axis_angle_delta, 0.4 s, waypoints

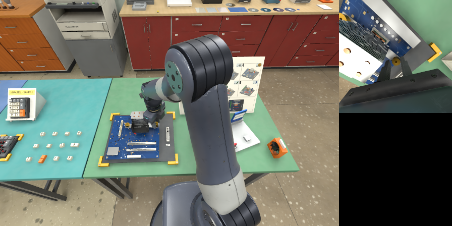R 444 220 56, -2 0 -100, 86 -51 -1, 29. Base. Head 0 52. Camera 16 154 688, 62 0 -79, 0 -100 0

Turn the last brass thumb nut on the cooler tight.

position: 0.0 0.0 0.0; rotation: 0.02 -0.01 1.00 51.2
base: 0.0 0.0 0.0
